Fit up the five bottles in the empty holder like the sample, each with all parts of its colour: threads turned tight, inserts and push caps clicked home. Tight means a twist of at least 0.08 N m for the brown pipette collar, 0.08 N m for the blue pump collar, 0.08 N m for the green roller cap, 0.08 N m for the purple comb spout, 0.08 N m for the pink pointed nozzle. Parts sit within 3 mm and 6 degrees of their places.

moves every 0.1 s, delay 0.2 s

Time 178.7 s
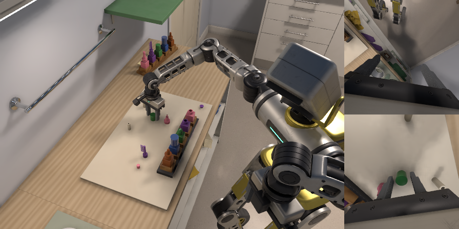C545 R478750498500600500422500563037e542671523 L553659327500600500536500407110e621615303

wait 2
R501492498500492500500
R503482495500482500500
R510474488500473500500
R517469480500465500500
R522470472500462499500
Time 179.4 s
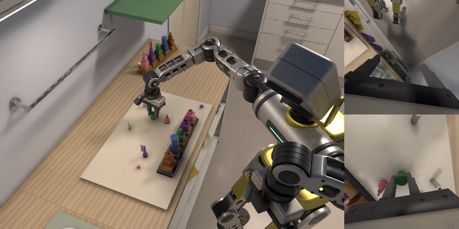C545 R479746497500600500414500552028e543671524 L553659327500600500536500407110e621615303

R526473466500462499500
R528476464500462499500
R529476464500461499500
R529477463500461499500
R529478463499462499500
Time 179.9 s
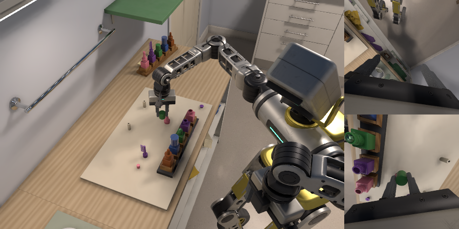C545 R491731482499600500401499484028e548669526 L553659327500600500536500407110e621615303

R527481464499462499500
R525486467500464499500
R518498477500475500500
R511508487500487500500
R505507494500495499500
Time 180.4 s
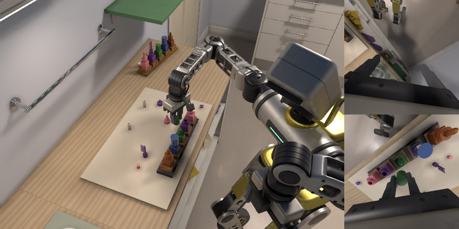C545 R507720462500600500438500422028e543669524 L553659327500600500536500407110e621615303

R501502498
hold
hold
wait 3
R500505500
R500510500
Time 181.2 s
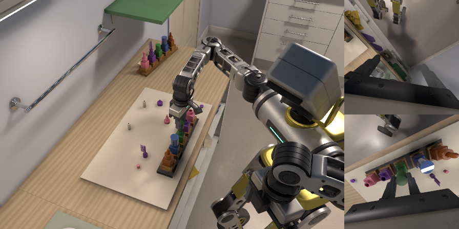C545 R510722459500600500448500415028e541669523 L553659327500600500536500407110e621615303

R500511501
R500510500
R500510500
R500510500
hold
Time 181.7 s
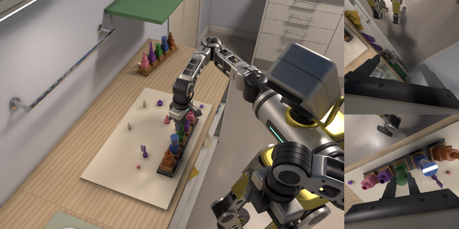C545 R510726459500600500448500415028e541670523 L553659327500600500536500407110e621615303

hold
hold
R500504500500512500500
R500504500500525500500
R500504500500539500500
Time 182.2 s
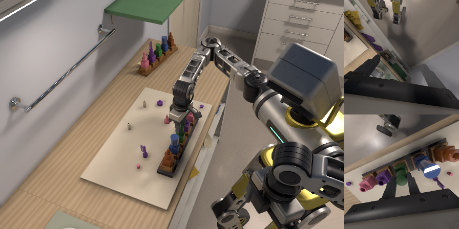C545 R510728459500600500448500415028e541670523 L553659326500600500536500407110e621615303

R500504500500550500500
R500504500500555500500
R500504500500556500500
R500504500500556500500
R500504500500556500500
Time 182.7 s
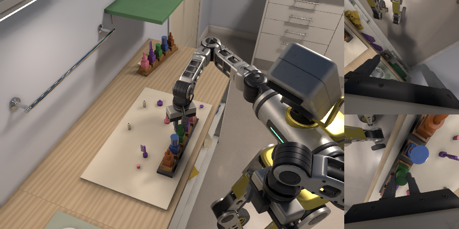C545 R510728459500600500403500475028e541670523 L553659326500600500536500407110e621615303

R500504500500556500500
R500504500500556500500
R500504500500556500500
R500504500500556500500
R500504500500556500500
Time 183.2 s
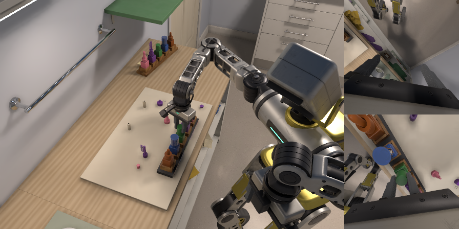C545 R510728459500600500431500572028e541670523 L553659326500600500536500407110e621615303

R500504500500556500500e500497500 Le501500500
R500504500500556500500
R500504500500557500500
R500504500500557500500
R500504500500556500500
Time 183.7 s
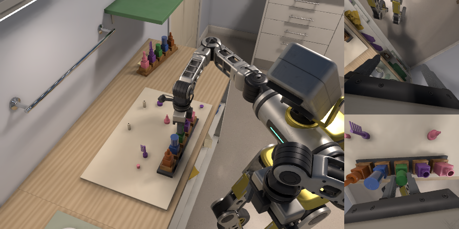C545 R510728459500600500529500596028e541670523 L553659326500600500536500407110e621615303

R500504500500556500500
R500504500500554500500
R500504500500544500500
R500504500500532500510
R500504500500518500500
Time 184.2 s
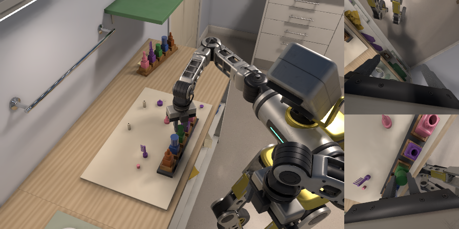C545 R510728459500600500598500521028e542670523 L553659326500600500536500407110e621615303

hold
R500499500
R500499500500498500500
R500500500500488500500
R500500500500475500500
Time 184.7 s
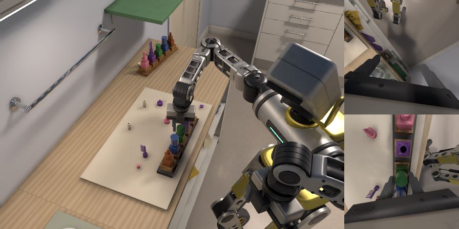C545 R510729459500600500600500491038e541670523 L553659327500600500536500407110e621615303

R500500500500460500500
R500500500500449500500
R500500500500444500500
R500500500500443500500
R500500500500443500500
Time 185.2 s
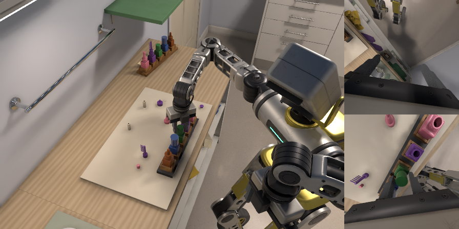C545 R510729459500600500588500547038e542670523 L553659327500600500536500407110e621615303

R500500500500444500500
R500500500500444500500
R500500500500443500500
R500500500500443500500
R500500500500443500500
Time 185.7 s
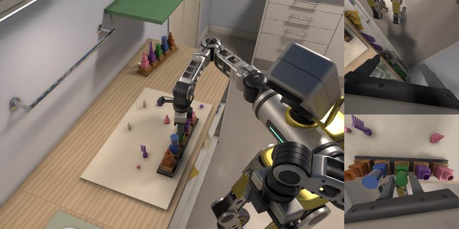C545 R510729459500600500499500600038e542670523 L553659327500600500536500407110e621615303

R500500500500443500500
R500500500500443500500e499496500 Le501500500
R500500501500443499500
R499500500500440500500
R500501500500442500500
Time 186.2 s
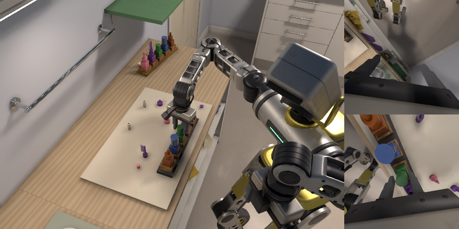C545 R510729459500600500412500548038e542670523 L553659327500600500536500407110e621615303

R500500500500443500500
R501500500500444500500
R500500500500444500500
R500500500500443500500
R500500500500443499500
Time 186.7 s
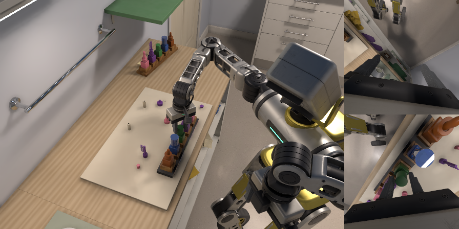C545 R510729459500600500419500442038e542670523 L553659327500600500536500407110e621615303

R500500500500443500500
R500500500500445500500
R500500500500455500500
R500500500500468500483
R500500500500483500500
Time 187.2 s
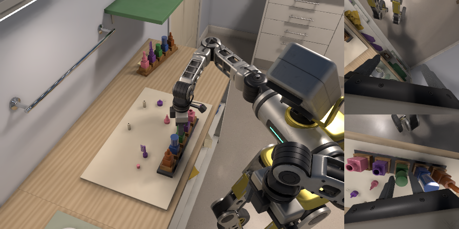C545 R510729459500600500513500401038e542670523 L553659327500600500536500407110e621615303

hold
hold
hold
R500500500500500500504
hold
hold
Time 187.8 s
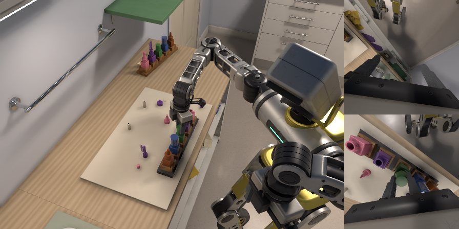C545 R510729459500600500542500409028e542670523 L553659327500600500536500407110e621615303

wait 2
R500500500500512500500
R500500500501527500500
R500500500501541500500
R500500501500551500500
R500500501500555500500
R500501500500557500500
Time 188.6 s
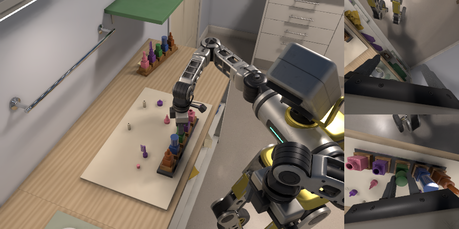C545 R510729459500600500495500400028e541670523 L553659326500600500536500407110e621615303

R500501500501557500500
R500500500500557500500
R500500500500557500500
R500500500500557500500
R500500500500557500500
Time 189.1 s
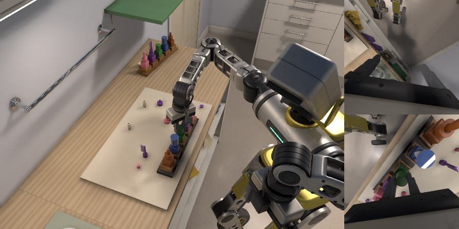C545 R510729459500600500409500458028e542670523 L553659327500600500536500407110e621615303

R500500500500557500500
R500500500501556500500e499497500 Le500500500
R500500500501556500500
R500500500500557500500
R500501500500557501500
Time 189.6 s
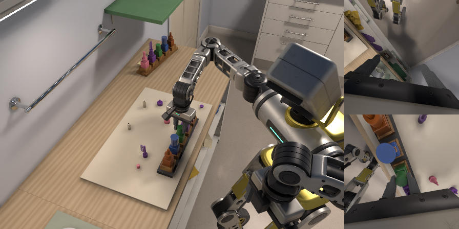C545 R510729459500600500420500560028e541670523 L553659327500600500536500407110e621615303

R500501500500557501500
R500500500500557500500
R499500500500557500500
R499500500500557500500
R500501500500557500500
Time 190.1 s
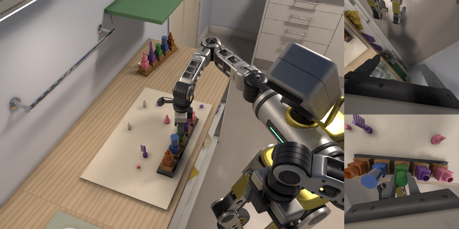C545 R510730459500600500517500599028e542670523 L553659327500600500536500407110e621615303

R500501500501557500500
R500500500501557500500
R500500500500555500500
R500500500500545500500
R500500500500532500510
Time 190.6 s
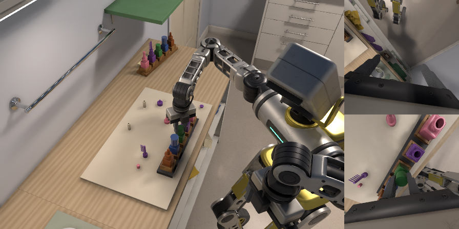C545 R510730459500600500595500531028e541670523 L553659326500600500536500407110e621615303

R500500500500517500500
hold
hold
R500501500500498500500
R500500500500488500500
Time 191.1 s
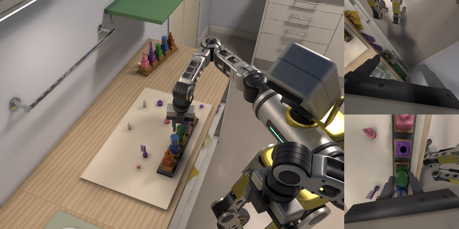C545 R510730459500600500600500490038e541670523 L553659327500600500536500407110e621615303

R500500500500475500500
R500500500500460500500
R500500500500449500500
R500500500500445500500
R500500500500443500500
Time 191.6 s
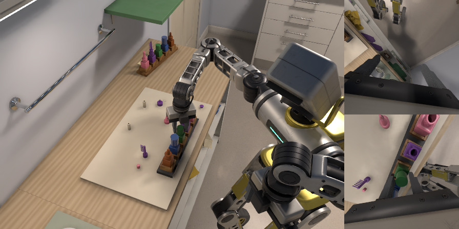C545 R510730459500600500593500537038e541670523 L553659327500600500536500407110e621615303

R500500500500443500500
R500500500500443500500e500496500 Le501500500
R500500500500443500500
R499499500499441500500
R500500500500443499500
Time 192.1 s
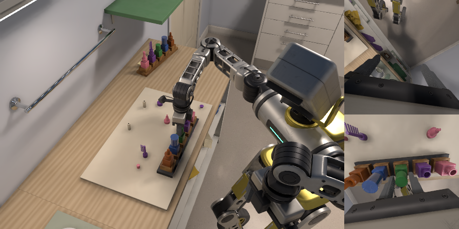C545 R510730459500600500513500599038e541670523 L553659327500600500536500407110e621615303

R500500500500444500500
R500500500500443500500
R500500501500443500500
R500500500500443500500
R500500500500444500500
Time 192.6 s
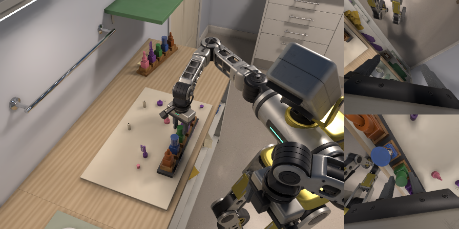C545 R510730459500600500417500555038e541670523 L553659327500600500536500407110e621615303

R500500500500444500500
R500500500500443500500
R500500500500443499500
R500500500500444499500
R500500500500444500500
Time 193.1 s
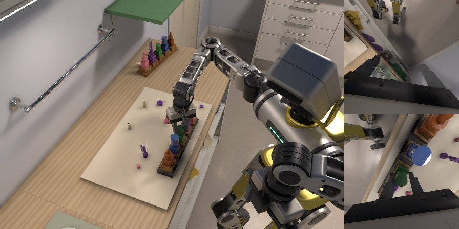C545 R510730459500600500412500452038e542670523 L553659327500600500536500407110e621615303

R500500500500443500500
R500500500500443500500
R500500500500445500500
R500500500500455500500
R500500500500468499483
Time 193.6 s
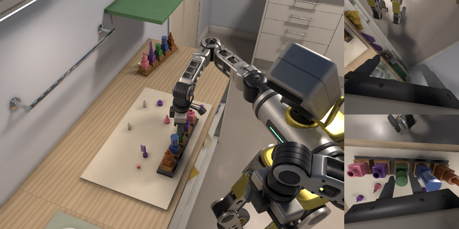C545 R510730459500600500501500400038e542670523 L553659327500600500536500407110e621615303

R500500500500483499500
R500501500500495500500
hold
hold
R500500500500500500504
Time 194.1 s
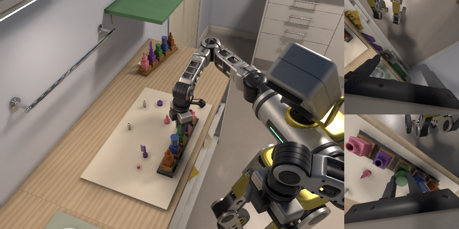C545 R510730459500600500541500409028e541670523 L553659327500600500536500407110e621615303

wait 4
R500501500500513500500
R500501500500527500500
R500501500500540500500
R500501500500551500500
R500501500500555500500
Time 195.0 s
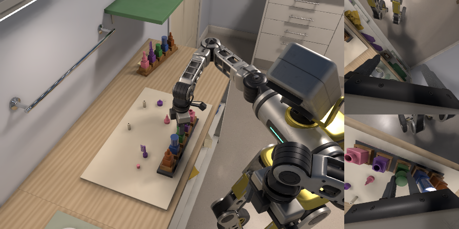C545 R510730459500600500514500401028e541670523 L553659326500600500536500407110e621615303

R500501500500556500500
R500501500500557501500
R500501500500557501500
R500501500500557500500
R499501500500557500500
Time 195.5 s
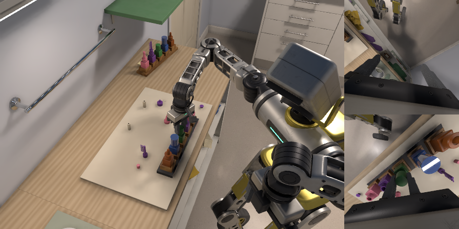C545 R510730459500600500420500440028e541671523 L553659327500600500536500407110e621615303

R499501500500556501500
R500501500500556501500
R500501500500557501500
R499501500500557500500
R499501501501557500500
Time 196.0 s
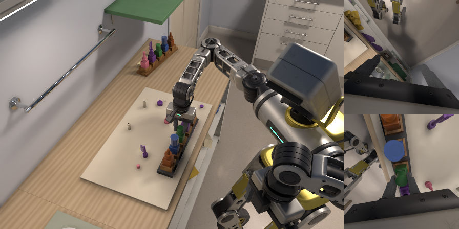C545 R510730459500600500410500543028e542671523 L553659327500600500536500407110e621615303

R500501501501557500500
R500501501501557501500
R500501501501556500500
R500501501501556500500
R500501500501557500500
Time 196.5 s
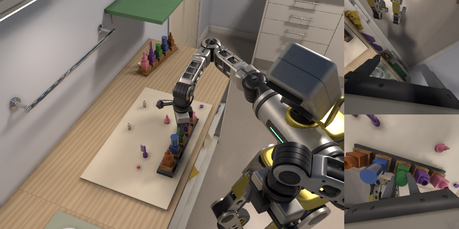C545 R510730459500600499496501600028e542671523 L553659326500600500536500407110e621615303

R500501500501557500500
R500501500500557500500
R500501501500557500500
R500501500500554500500
R500501500500544499500
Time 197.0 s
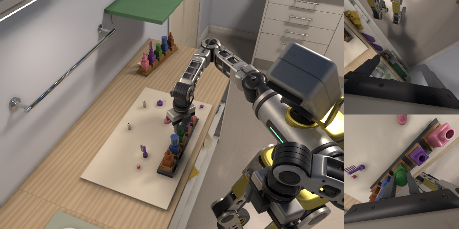C545 R510730459499600500587501550028e542671523 L553659326500600500536500407110e621615303

R500500500500532499510e499497499 Le501500500
R500500500500517500500
R500500500500505500500
hold
R500500500500498500500
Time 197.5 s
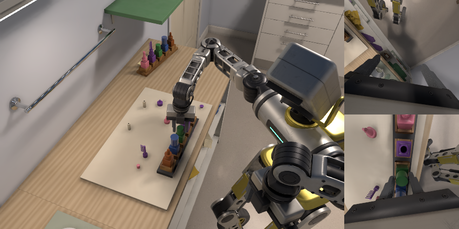C545 R510730459500600500600500491038e542671523 L553659327500600500536500407110e621615303

R499500500500488500500
R500500500500475500500
R500500500500461500500
R500500500500449500500
R500500500500444500500
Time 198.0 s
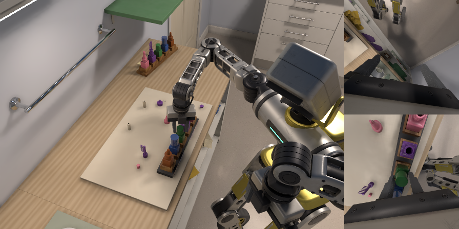C545 R510731459500600500598500518038e542671523 L553659327500600500536500407110e621615303

R500500500500444500500
R500500500500444500500
R500500500500443500500
R500500500500443500500
R500500500500444500500
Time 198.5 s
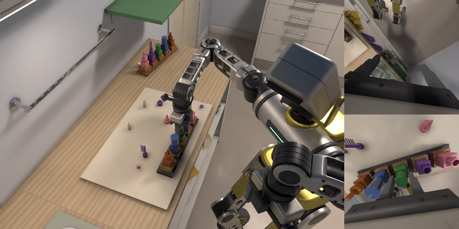C545 R510731459500600500532500595038e541671523 L553659327500600500536500407110e621615303

R500500500500444500500
R500500500500444500500
R500500500500443499500
R500500500500443499500
R500500500499444500500
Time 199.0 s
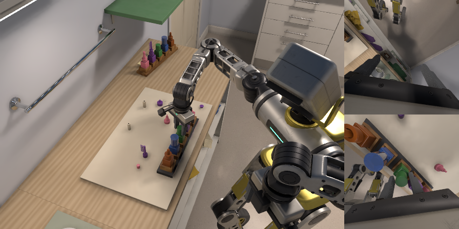C545 R510731459500600500432499573038e542671523 L553659327500600500536500407110e621615303

R500500500499444500500
R500500500500444500500
R500500500500443500500
R500500500500443500500
R500500500500444500500
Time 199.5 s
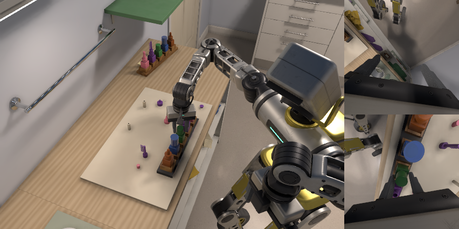C545 R510731459500600500404500474038e542671523 L553659327500600500536500407110e621615303

R500500500500444500500
R500500500500443500500
R500500500500443500500e498497500
R500500500500446500500
R500500500500456500500
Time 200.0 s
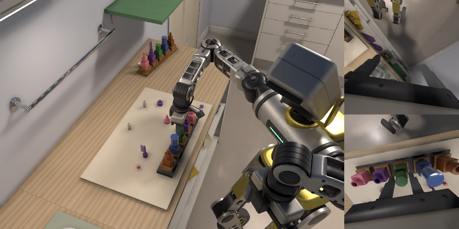C545 R510731459500600500479500402038e542671523 L553659327500600500536500407110e621615303

R500500500500468500483
R500500500500483500500
hold
hold
hold
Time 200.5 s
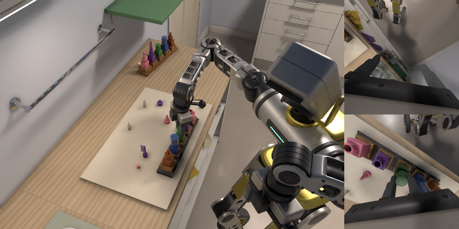C545 R510730459499600500539500408028e542671523 L553659327500600500536500407110e621614303

hold
R500500500501512500500
R500500500501525500500
R500501500500539500500
R500501500500550500500
R500501500500554500500
R500501500500555500500
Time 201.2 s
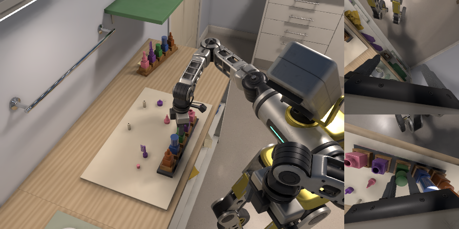C545 R510731459499600500503500400028e541671523 L553659326500600500536500407110e621614303

R500501500500555500500
R500501500500555500500
R500501500499555500500
R500501500499555500500
R500501500500556500500
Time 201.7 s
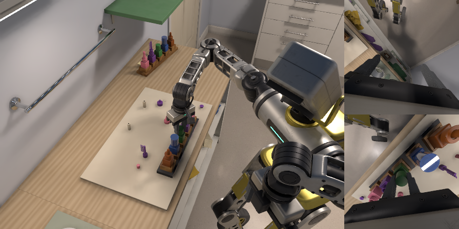C545 R510731459500600501415500447028e541671523 L553659327500600500536500407110e621614303

R500501500500556500500
R500501500500555500500
R500501500500555500500
R500501500500555500500
R499501500500555500500
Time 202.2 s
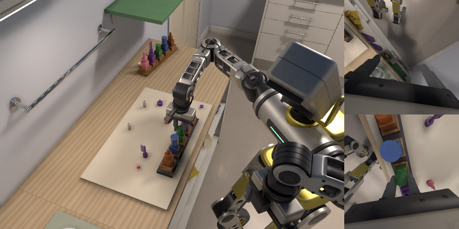C545 R510731459500600500412500548028e542671523 L553659326500600500536500407110e621614303

R499501500501556500500
R499501500501556501500
R499501500500555501500
R499500500500553501500
R499500500500544500500
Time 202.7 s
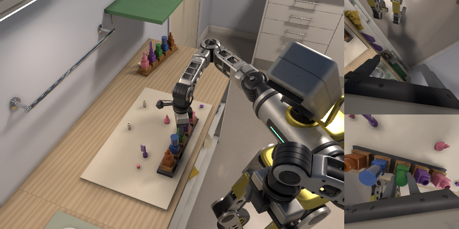C545 R510731459500600500500500600028e541672523 L553659326500600500536500407110e621614303

R499500500500533500500
R500500501500526501500
R500500501501524501500
R499500500501523500500
R499500500500522500500
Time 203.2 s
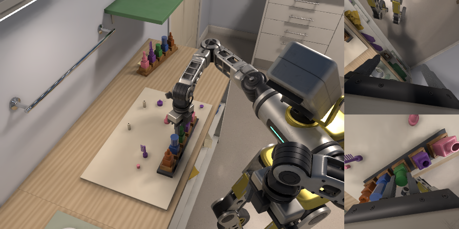C545 R510731459500600499569500573028e542671523 L553659326500600500536500407110e621614303

R500500501500521500500
R500500501500518500500
R500500500500511500500
hold
hold
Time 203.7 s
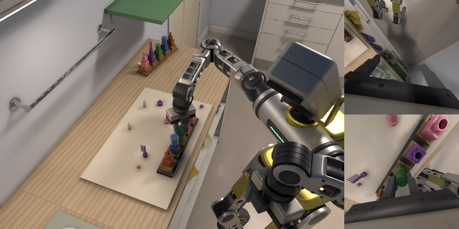C545 R510731459500600500592500540028e542672523 L553659327500600500536500407110e621614303

R500500499500501500500
R500500499500501500504
R500500499500501500514
hold
hold
hold
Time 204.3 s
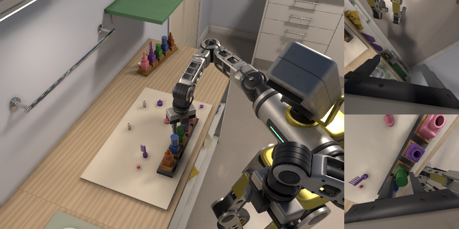C545 R510731459500600500593500537042e541672523 L553659327500600500536500407110e621614303

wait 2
R500487501
R500475502500499500503
R497476507500493500500
R494484514500485500500
R491496523500476500500
